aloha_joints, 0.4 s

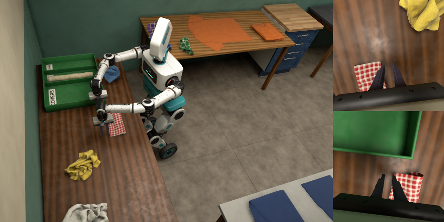R joints 89 8 -86 60 90 -95 -23, 546 -35 44, -5 1 -100, -96 26 5, 26. L joints 96 18 -101 48 101 -90 -76, 609 198 46, -5 1 -100, 97 -26 -5, 26. Torso joints 266. Base. Camera 1013 1286 1606, -44 -51 -74, -84 54 12
[1.670, 0.319, -1.762, 0.829, 1.760, -1.569, -1.333, 0.20, 1.555, 0.131, -1.495, 1.042, 1.568, -1.650, -0.397, 0.20, 0.266, 0.000, 0.000, 0.000]

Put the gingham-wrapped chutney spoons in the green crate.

[1.792, 0.475, -1.747, 1.115, 1.786, -1.604, -1.204, 0.47, 1.652, 0.180, -1.475, 1.228, 1.629, -1.709, -0.252, 0.47, 0.265, 0.000, 0.000, 0.000]
